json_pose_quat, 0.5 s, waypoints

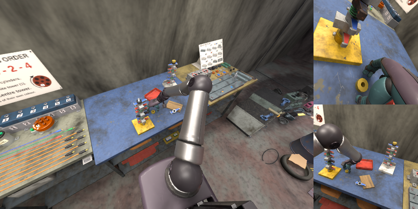R 594 -45 876, 0 0 -100, 34 94 0, 53, tips 15 13 124, 24 81 125, 6 82 125, -10 41 64, -22 40 57. Base. Head -19 48. Camera 18 126 1638, 63 -22 -75, -33 -94 0
{"arm": {"position": [0.594, -0.045, 0.876], "rotation": [0.001, 0.170, 0.985, 0.000], "gripper": 0.053, "thumb": [0.015, 0.013, 0.124], "index": [0.024, 0.081, 0.125], "middle": [0.006, 0.082, 0.125], "ring": [-0.010, 0.041, 0.064], "little": [-0.022, 0.040, 0.057]}, "base": [0.000, 0.000, 0.000], "head": [-0.340, 0.843]}

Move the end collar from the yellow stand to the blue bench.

{"arm": {"position": [0.593, -0.045, 0.918], "gripper": 0.052, "index": [0.024, 0.080, 0.125], "middle": [0.006, 0.080, 0.125], "ring": [-0.010, 0.041, 0.065], "little": [-0.021, 0.039, 0.059]}, "head": [-0.338, 0.843]}
